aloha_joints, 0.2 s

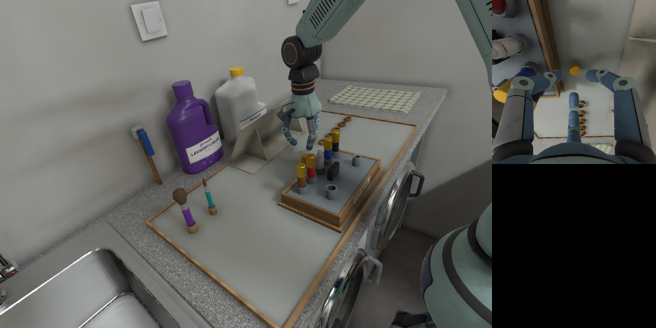R joints 14 20 107 2 48 20, 444 -112 92, -1 0 -100, 81 -58 -1, 42, tips 0 -29 147, 25 15 146, -25 14 146. Torso joints 296. Base. Camera 96 469 475, 61 -58 -55, -75 -65 -15
[0.245, 0.351, 1.860, 0.039, 0.835, 0.348, 0.30, 0.000, -0.029, 0.147, 0.025, 0.015, 0.146, -0.025, 0.014, 0.146, 0.296, 0.000, 0.000, 0.000]

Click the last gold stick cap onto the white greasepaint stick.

[0.242, 0.374, 1.871, 0.033, 0.796, 0.503, 0.30, 0.000, -0.029, 0.147, 0.025, 0.015, 0.146, -0.025, 0.014, 0.147, 0.296, 0.000, 0.000, 0.000]
